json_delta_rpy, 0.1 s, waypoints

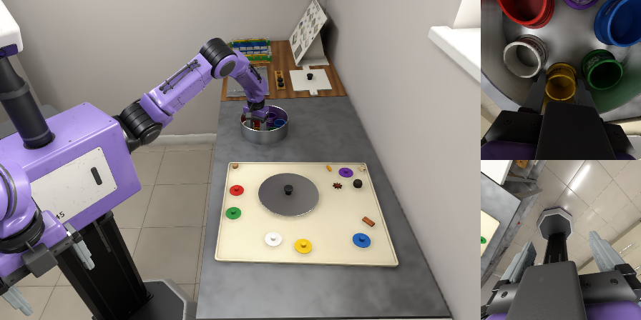R 401 -137 370, 0 0 -100, 0 -100 0, 94. L 78 739 38, 0 0 -100, 98 21 0, 48. Base. Camera 840 -132 857, -54 54 -64, 74 67 -6

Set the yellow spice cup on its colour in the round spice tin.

{"right": {"position": {"x": 0.2, "y": 0.5, "z": -0.2}}, "left": {"position": {"x": -0.3, "y": -0.3, "z": 0.0}, "rotation": {"roll": 0.2, "pitch": -0.4, "yaw": -0.4}, "grip": 0.62}}
